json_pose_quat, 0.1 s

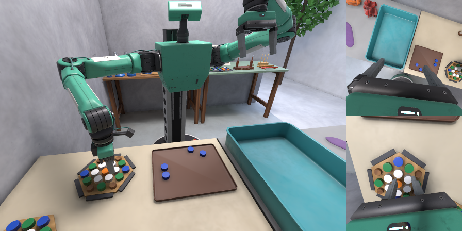R 596 -489 846, -1 0 -100, 100 7 -1, 39. L 620 59 1229, 39 1 -92, -4 -100 -3, 110. Base. Camera 1081 -391 1313, -83 26 -50, 30 95 -1
{"right": {"position": [0.596, -0.489, 0.846], "rotation": [0.003, -0.682, -0.732, 0.002], "gripper": 0.039}, "left": {"position": [0.620, 0.059, 1.229], "rotation": [0.010, -0.980, 0.021, -0.196], "gripper": 0.110}, "base": [0.000, 0.000, 0.000]}

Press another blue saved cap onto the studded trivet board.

{"right": {"position": [0.614, -0.437, 0.846], "rotation": [0.003, -0.646, -0.763, 0.002]}, "left": {"position": [0.620, 0.058, 1.230]}}
